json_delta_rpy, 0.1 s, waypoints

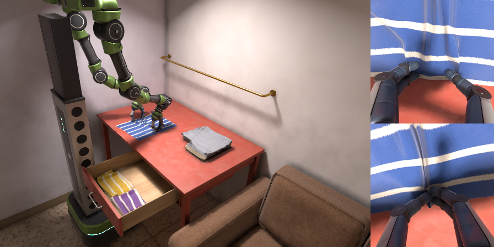R 422 -154 796, 1 0 -100, 100 -6 1, 0, tips 0 -8 145, 12 3 146, -12 4 146. L 402 86 797, 2 0 -100, -100 0 -2, 51, tips 0 35 145, 12 -33 147, -12 -33 147. Base. Camera -534 -1519 1747, 59 65 -47, 75 -65 4

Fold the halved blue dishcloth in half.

{"right": {"position": {"x": -0.7, "y": -0.6, "z": -3.5}, "rotation": {"roll": -0.4, "pitch": 0.3, "yaw": 0.0}, "thumb": {"thumb_x": 0.0, "thumb_y": 22.5, "thumb_z": -12.6}, "index": {"index_x": 0.0, "index_y": -18.1, "index_z": -9.4}, "middle": {"middle_x": 0.0, "middle_y": -17.2, "middle_z": -8.4}}, "left": {"position": {"x": 0.4, "y": -0.1, "z": -3.1}, "rotation": {"roll": -0.1, "pitch": -0.2, "yaw": 0.1}, "grip": 0.21, "thumb": {"thumb_x": 0.0, "thumb_y": -14.7, "thumb_z": -2.6}, "index": {"index_x": 0.0, "index_y": 11.5, "index_z": -2.1}, "middle": {"middle_x": 0.0, "middle_y": 11.7, "middle_z": -2.1}}}
